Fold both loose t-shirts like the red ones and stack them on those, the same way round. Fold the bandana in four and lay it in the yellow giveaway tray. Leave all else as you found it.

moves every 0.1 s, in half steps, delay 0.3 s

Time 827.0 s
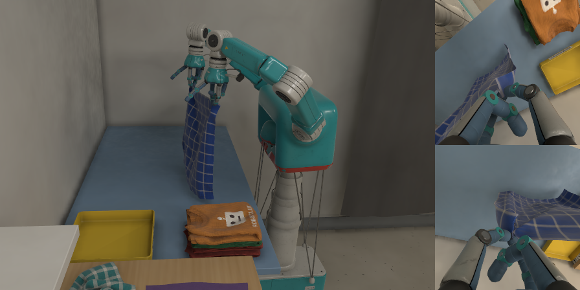C522 R483598645494600498459496409000t500497620i483500579m500509622r402500606e516571707 L507596577496600498531500405000t500503619i483500579m500491623r402500606e564569540

R557494519500508496500 L551494515501500497500
R544496515501504497500 L539496513
R525498510e506490515 L523498508
L508498503501500497500
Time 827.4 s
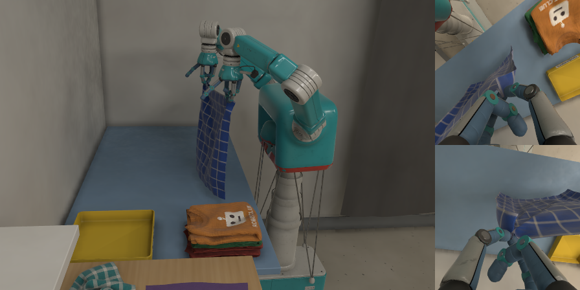C522 R497596650498600500449499414000t500497620i483500579m500509622r402500606e517567715 L520595582499600500531500405000t500503619i483500579m500491623r402500606e570568537

R502496499
L500498500
hold
hold
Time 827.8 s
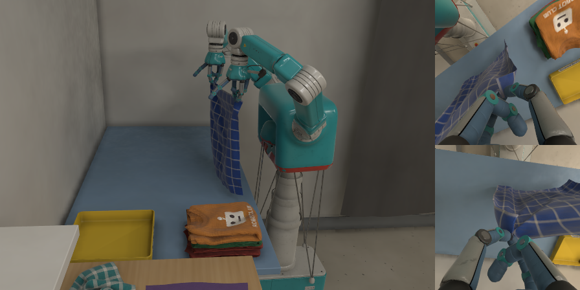C522 R503596652499600500447500415000t500497620i483500579m500509622r402500606e518565719 L525595583500600500531500405000t500503619i483500579m500491623r402500606e572568537

hold
hold
R500498500500502500500
hold
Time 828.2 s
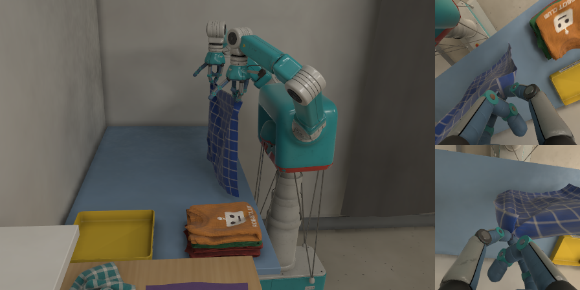C522 R503596652499600500447500415000t500497620i483500579m500509622r402500606e518565719 L525595583501600500531500405000t500503619i483500579m500491623r402500606e572568537

R503498501500500500500
hold
hold
hold
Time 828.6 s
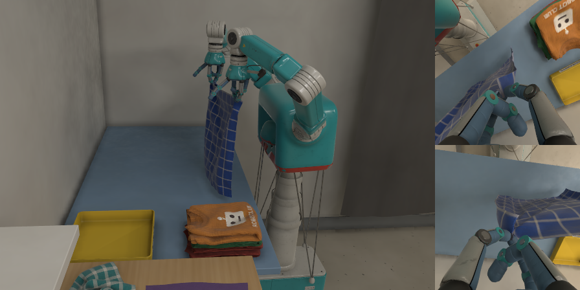C522 R503596652500600500447500415000t500497620i483500579m500509622r402500606e518565719 L525595583501600500531500405000t500503619i483500579m500491623r402500606e572568537

hold
hold
hold
hold
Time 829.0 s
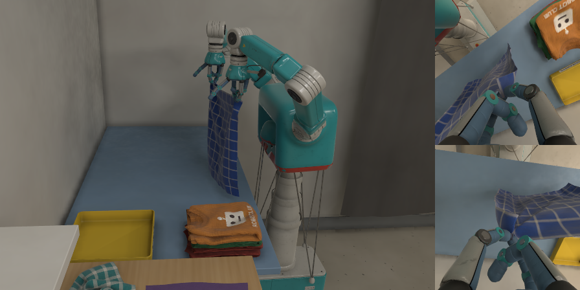C522 R503596652500600500447500415000t500497620i483500579m500509622r402500606e518565719 L525595583501600500531500405000t500503619i483500579m500491623r402500606e572568537

hold
hold
hold
hold
